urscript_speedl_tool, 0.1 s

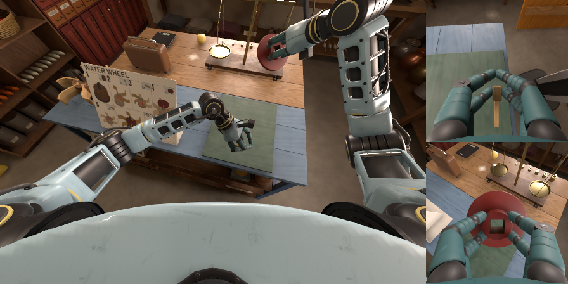R 210 273 483, -25 71 66, 94 1 34, 32, tips 19 -24 130, 19 25 130, -19 24 130, -19 -24 131. L 127 493 245, 60 77 -21, -33 1 -94, 0, tips 19 4 130, 19 -8 131, -19 -14 131, -19 15 131. Base. Camera 632, 0 89 46, 100 0 0

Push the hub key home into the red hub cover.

speedl(in_tool([0.000, 0.000, 0.000, -0.02, -0.02, -0.03]), a=5) # right
rq_move(214) # right
set_thumb([0.000, 0.000, 0.000]) # right
set_index([0.000, 0.000, 0.000]) # right
set_middle([0.000, 0.000, 0.000]) # right
set_ring([0.000, 0.000, 0.000]) # right
speedl(in_tool([-0.098, 0.072, -0.202, 0.00, 0.18, 0.01]), a=5) # left
rq_move(255) # left
set_thumb([0.000, 0.000, 0.000]) # left
set_index([0.000, 0.000, 0.000]) # left
set_middle([0.000, 0.000, 0.000]) # left
set_ring([0.000, 0.000, 0.000]) # left
set_base([0.000, 0.000, 0.00])
